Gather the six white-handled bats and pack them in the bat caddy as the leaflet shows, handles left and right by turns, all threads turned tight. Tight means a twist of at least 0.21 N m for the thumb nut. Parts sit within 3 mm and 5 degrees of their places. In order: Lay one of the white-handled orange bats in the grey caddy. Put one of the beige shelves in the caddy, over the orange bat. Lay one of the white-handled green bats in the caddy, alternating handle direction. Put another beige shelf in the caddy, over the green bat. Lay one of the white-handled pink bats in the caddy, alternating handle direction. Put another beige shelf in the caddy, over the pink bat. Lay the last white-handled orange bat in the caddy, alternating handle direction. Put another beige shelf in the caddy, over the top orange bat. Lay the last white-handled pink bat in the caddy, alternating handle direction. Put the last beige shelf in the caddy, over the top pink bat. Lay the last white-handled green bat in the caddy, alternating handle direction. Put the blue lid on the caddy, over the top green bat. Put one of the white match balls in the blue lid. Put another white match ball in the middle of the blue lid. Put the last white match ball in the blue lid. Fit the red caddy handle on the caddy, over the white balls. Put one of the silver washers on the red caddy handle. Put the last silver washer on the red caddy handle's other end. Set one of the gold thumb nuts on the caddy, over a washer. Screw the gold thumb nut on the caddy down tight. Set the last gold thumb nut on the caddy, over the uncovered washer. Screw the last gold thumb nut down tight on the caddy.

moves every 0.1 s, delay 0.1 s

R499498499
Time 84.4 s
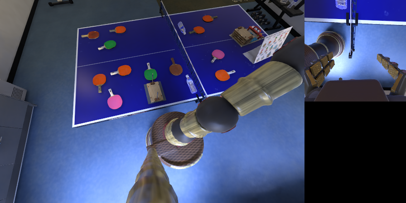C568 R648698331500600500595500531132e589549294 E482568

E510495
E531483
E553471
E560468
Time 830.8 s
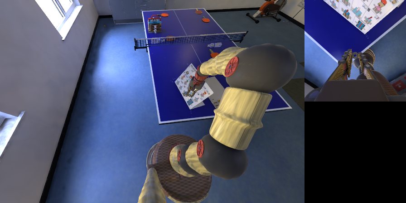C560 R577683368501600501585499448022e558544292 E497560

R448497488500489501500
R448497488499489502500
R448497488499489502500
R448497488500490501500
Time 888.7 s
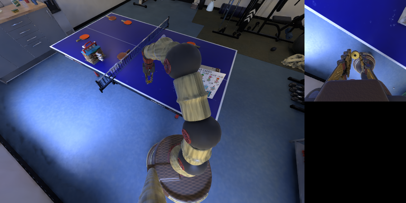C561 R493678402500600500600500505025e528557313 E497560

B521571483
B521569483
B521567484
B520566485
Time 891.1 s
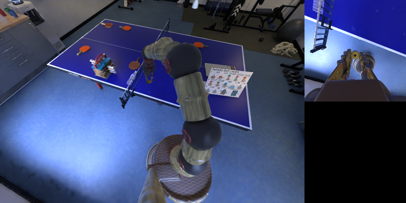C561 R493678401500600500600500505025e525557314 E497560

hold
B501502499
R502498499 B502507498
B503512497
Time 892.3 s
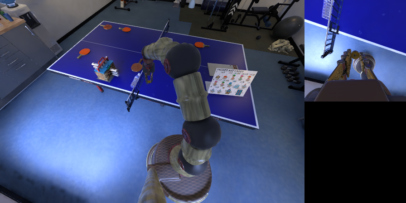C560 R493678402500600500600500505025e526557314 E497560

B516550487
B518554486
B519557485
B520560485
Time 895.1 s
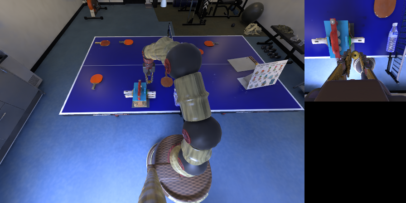C561 R494678401500600500600500505025e527557313 E497560

B510532492
B509527493
B507522494
B506517495
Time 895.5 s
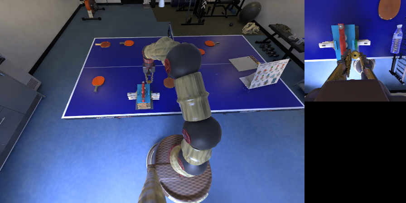C561 R494678401500600500600500505025e527557313 E497560

B504513496
B502508498
B501504499
B505502500
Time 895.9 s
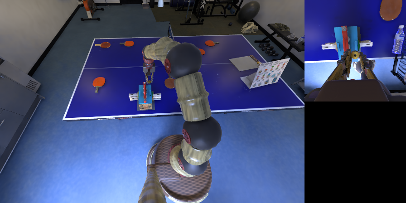C561 R494678401500600500600500505025e526557313 E497560

B511504500
B519507500
B525510500
B529512500
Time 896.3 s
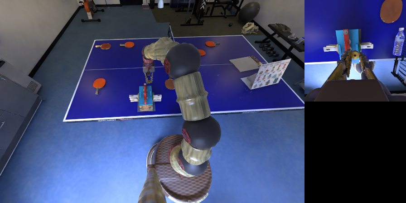C560 R493678403500600500600500505025e524557315 E497560

B532512500
B532512501
B529511501
B524510500
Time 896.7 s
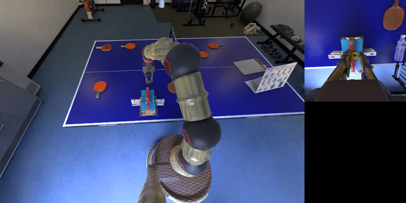C561 R493678401500600500600500505025e525557312 E497560

B518507500
B510504500
hold
hold
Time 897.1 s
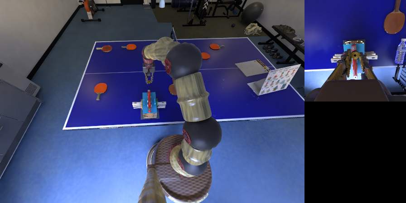C561 R494678400501600500600499505025e525556312 E497560

hold
hold
hold
R500503499
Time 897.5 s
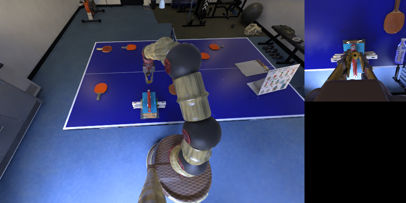C560 R493678402500600500600500505025e524557314 E497560

R500508497
R499517496
R498525496
R497532495
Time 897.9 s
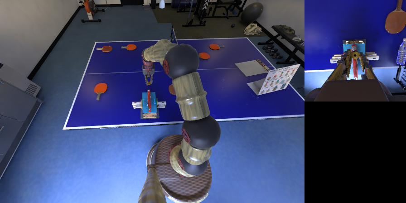C560 R492684401500600500600500505025e524558315 E497560

R497533496
R499529496500499500500
R500521498
R501512499
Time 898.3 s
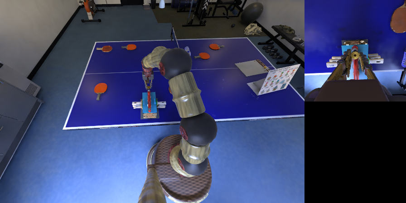C561 R491698399501600499600499506025e521564319 E497560

R501508498
hold
hold
R501498499
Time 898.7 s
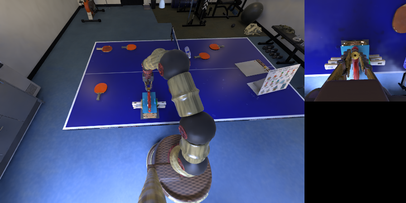C561 R491701399501600500600499506025e521567321 E497560

hold
hold
R501499499
R501500498
R501502498
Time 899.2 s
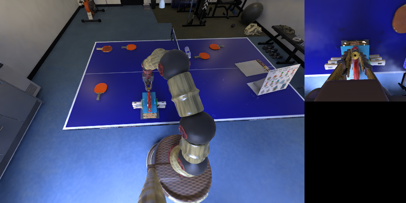C561 R491702399501600500600499506025e521567321 E497560

R501503498
R501503499
R501503499
R502503499
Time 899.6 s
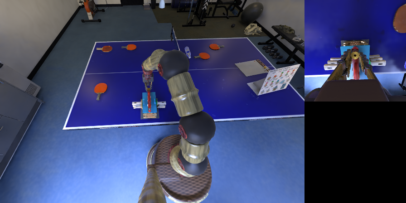C561 R491704399501600500600499506025e520568322 E497560

R502502500
R501498500
hold
hold
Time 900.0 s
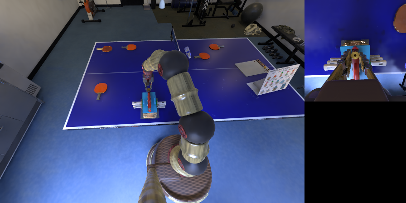C560 R491704400501600500600499506025e520568323 E497560

hold
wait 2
R502498500501511500500
R502498500501524500500
R502498500500537500500
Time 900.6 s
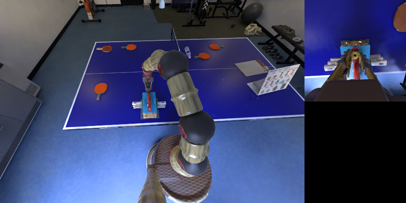C560 R491704399501600500600499500025e520568322 E497560

R502498500500547500500
R502498500501551500500
R502498500501552500500
R502498500501553500500
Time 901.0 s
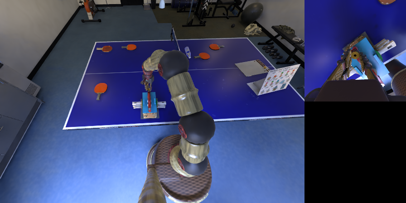C560 R491704399500600499580499440025e521568322 E497560

R502498500501553500500
R503498500501553500500
R503498500501552500500
R503498500501552500500
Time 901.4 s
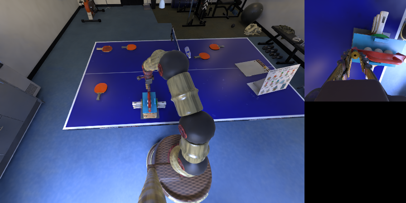C561 R491704399500600499515500401025e521568322 E497560

R503498499501551500500
R503498499501542500500
R503498499500530499500
R503498499500517499500
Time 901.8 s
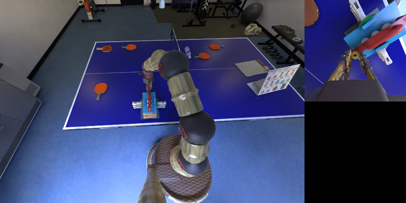C561 R491704399499600500447500415025e521568322 E497560

hold
hold
R501498499500500500500
hold
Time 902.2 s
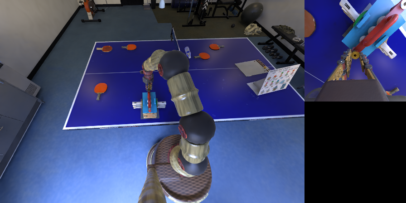C561 R491704399500600500435500424025e521568322 E497560

hold
hold
R501498499500500500510
hold
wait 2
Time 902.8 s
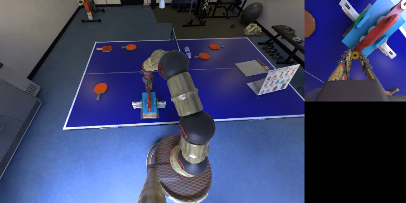C561 R491704399500600500435500424025e520568322 E497560

hold
hold
R502498498500499500500
R502498498500491500500
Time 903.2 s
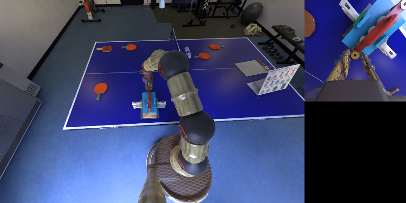C561 R491704399500600500435500424035e520568322 E497560

R502498499500480500500
R502498499500466500500
R502499499500454500500
R502499499500447500500
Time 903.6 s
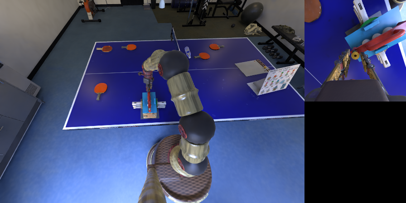C561 R491704399500600500468500405035e520568322 E497560

R501498499500446500500
R501498499500446500500
R501498499500446500500
R501498499500446500500
